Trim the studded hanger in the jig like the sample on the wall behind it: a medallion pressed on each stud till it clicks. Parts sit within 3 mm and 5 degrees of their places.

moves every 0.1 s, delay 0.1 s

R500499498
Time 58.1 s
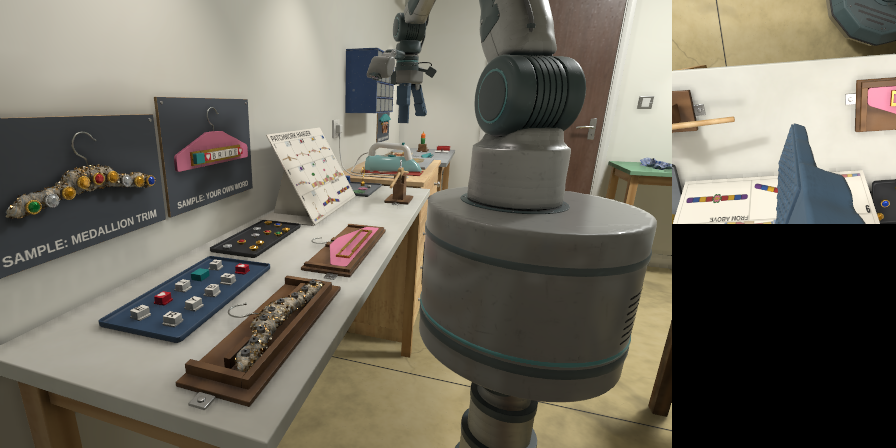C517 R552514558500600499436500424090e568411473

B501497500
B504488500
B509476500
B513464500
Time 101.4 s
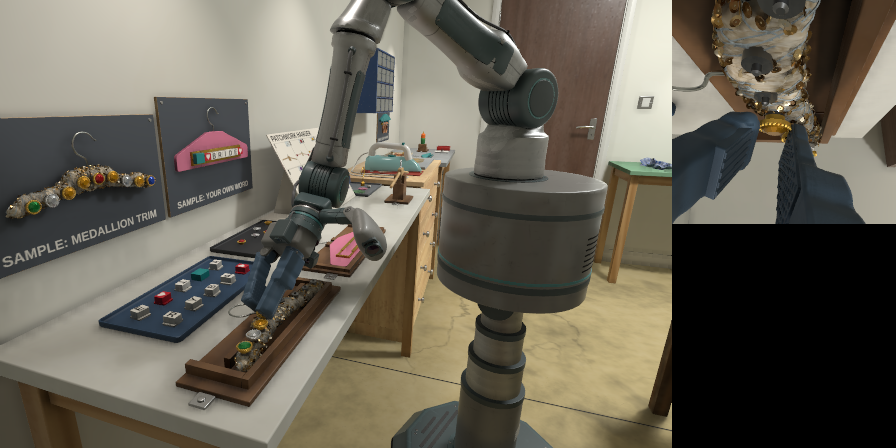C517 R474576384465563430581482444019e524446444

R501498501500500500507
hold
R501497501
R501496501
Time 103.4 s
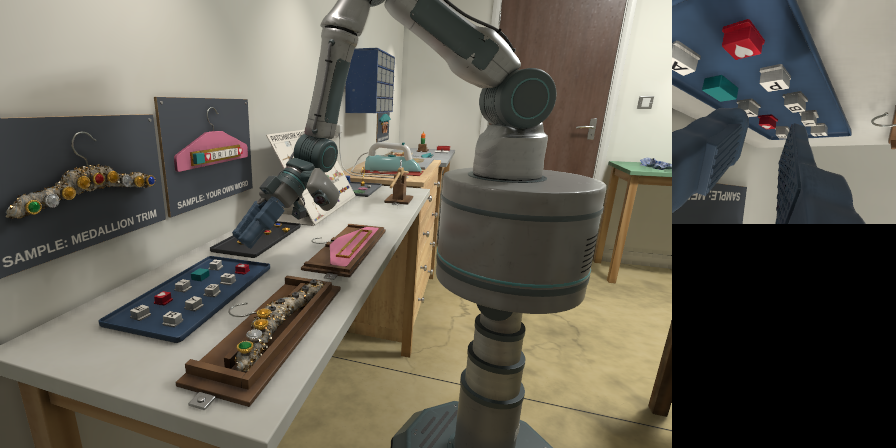C517 R454568443446564445560484422026e520437478

R484504552501509500500
R484505552501509500500
R484506552501508500500
R485508553501508501500
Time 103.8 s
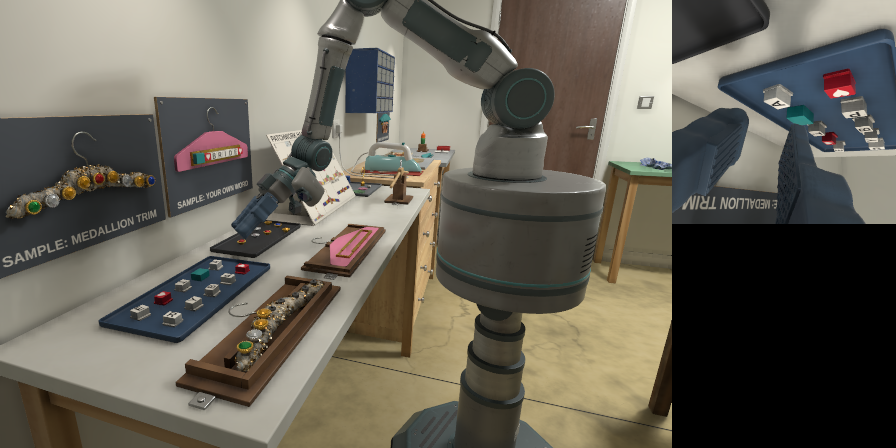C517 R447570464440564453551485415026e519439491

R484509552501508501500
R485512550500508501500
R488514541500507500500
R492514530501505500500
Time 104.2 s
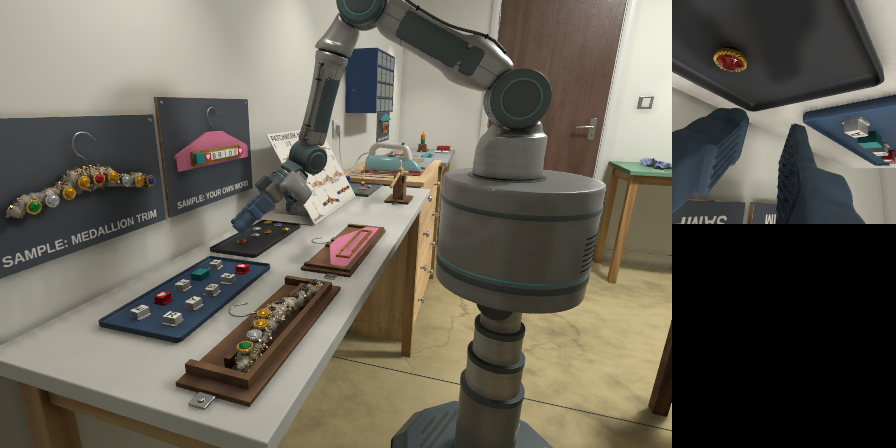C517 R440575485435564459542485410026e517444502

R496510516501503501500
R499507506
hold
hold
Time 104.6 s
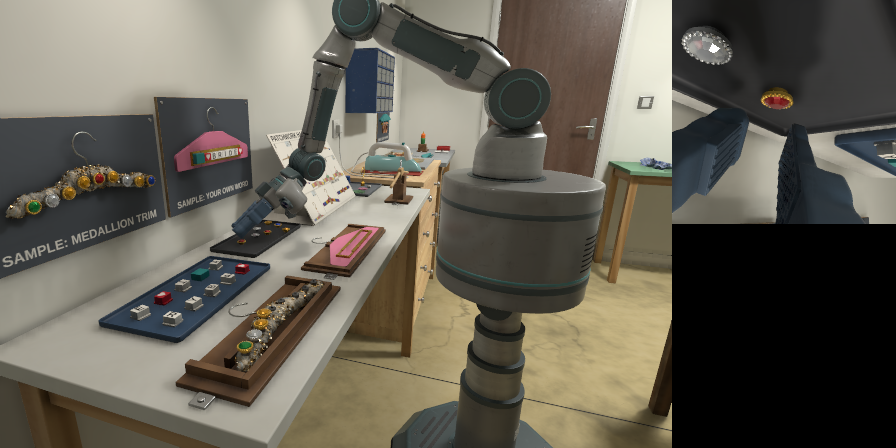C517 R438580490433563462539486409026e515450507

hold
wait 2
R502502500
R503506499
R502508499
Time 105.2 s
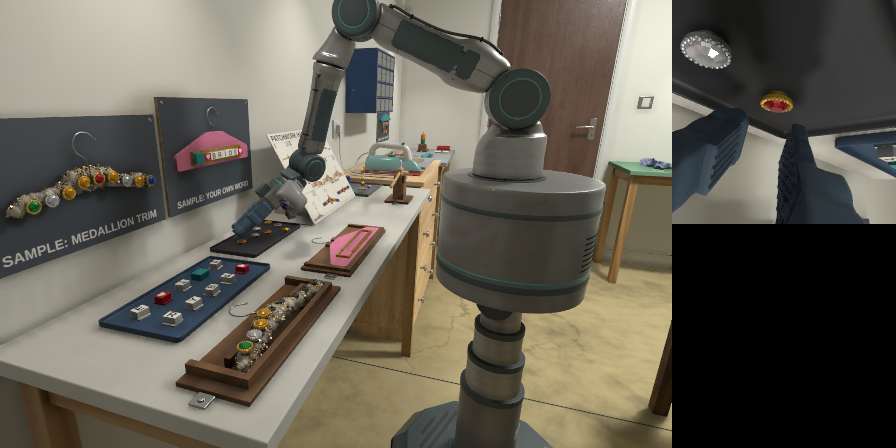C517 R438581490433564462539486409026e515450507

R501507500
R501505500
R502503500
hold
